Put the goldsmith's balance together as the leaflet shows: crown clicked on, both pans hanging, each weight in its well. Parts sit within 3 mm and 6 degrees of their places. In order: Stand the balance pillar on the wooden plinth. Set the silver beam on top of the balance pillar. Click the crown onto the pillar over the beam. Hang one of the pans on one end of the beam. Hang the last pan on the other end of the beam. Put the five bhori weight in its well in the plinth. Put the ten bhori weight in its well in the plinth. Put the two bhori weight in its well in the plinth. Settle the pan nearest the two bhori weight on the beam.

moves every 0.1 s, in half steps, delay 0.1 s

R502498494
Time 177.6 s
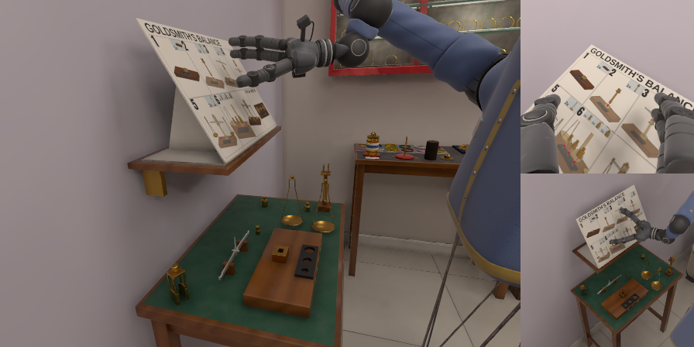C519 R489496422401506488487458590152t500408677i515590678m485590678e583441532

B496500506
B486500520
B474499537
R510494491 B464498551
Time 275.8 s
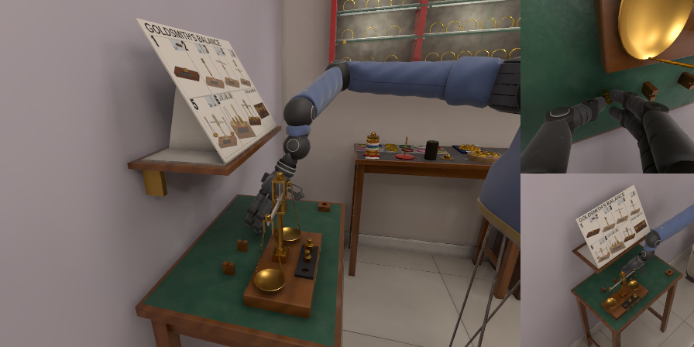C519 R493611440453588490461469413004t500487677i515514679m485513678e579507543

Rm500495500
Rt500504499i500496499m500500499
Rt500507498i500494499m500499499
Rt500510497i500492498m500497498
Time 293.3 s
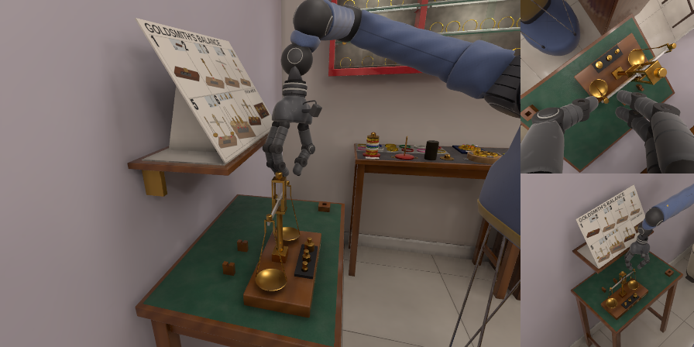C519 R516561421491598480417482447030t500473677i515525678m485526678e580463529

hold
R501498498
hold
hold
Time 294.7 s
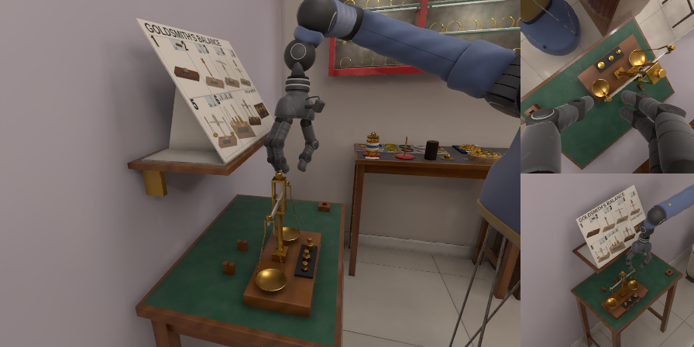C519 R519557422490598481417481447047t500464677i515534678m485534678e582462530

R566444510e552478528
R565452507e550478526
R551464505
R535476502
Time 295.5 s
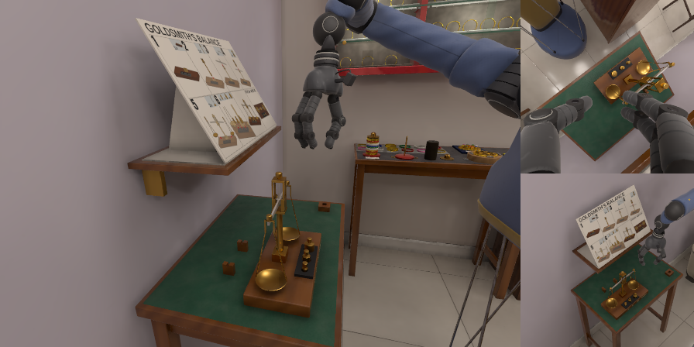C519 R535544425490598481417481447050t500463677i515535678m485536678e595455537

hold
hold
R503496497
hold
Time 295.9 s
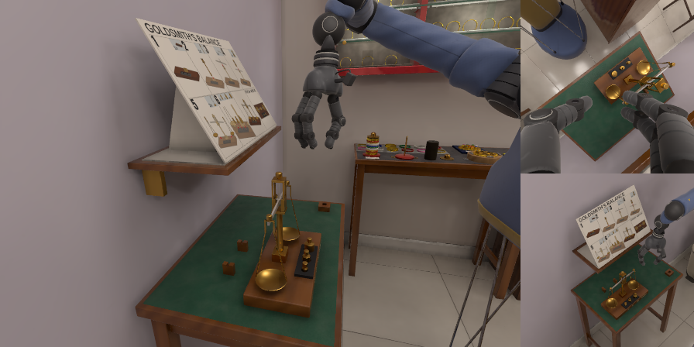C519 R536544425491598481417482447050t500463677i515535678m485536678e595455537

hold
hold
hold
hold
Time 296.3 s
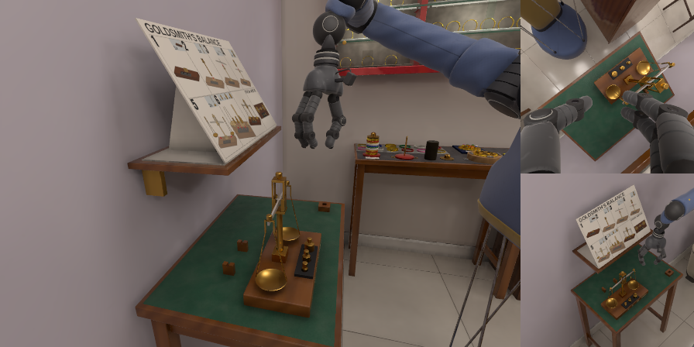C519 R536544425491598481417482447050t500463677i515535678m485536678e595455537

done
